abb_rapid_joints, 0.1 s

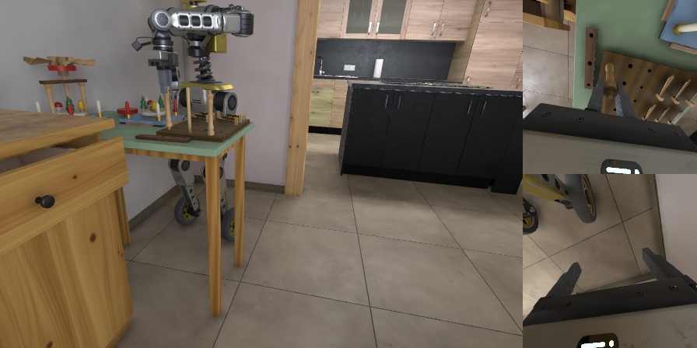R joints -32 16 -30 31 -33 2 -116, -143 -290 469, -7 5 -100, 6 -100 -5, 110. L joints 78 44 -83 79 -98 87 -40, 521 266 943, 0 0 -100, -97 -26 0, 21. Torso joints 465. Base. Camera 1265 1021 1032, -83 -42 -36, -47 88 4
T_ROB_R: MoveAbsJ [-31.6,15.8,-30.3,31.4,-33.2,1.6,-116.5], vmax, fine, tool0;
T_ROB_R: g_MoveTo 110.0;
T_ROB_L: MoveAbsJ [77.6,43.7,-82.9,78.6,-98.3,86.8,-40.4], vmax, fine, tool0;
T_ROB_L: g_MoveTo 20.9;
Set_torso [464.6];
Set_base [0.0,0.0,0.0];

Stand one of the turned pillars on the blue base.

T_ROB_R: MoveAbsJ [-31.5,15.8,-30.3,31.3,-33.3,1.7,-116.5], vmax, fine, tool0;
T_ROB_L: MoveAbsJ [79.7,42.9,-82.1,83.5,-97.3,90.1,-34.8], vmax, fine, tool0;
T_ROB_L: g_MoveTo 0.1;
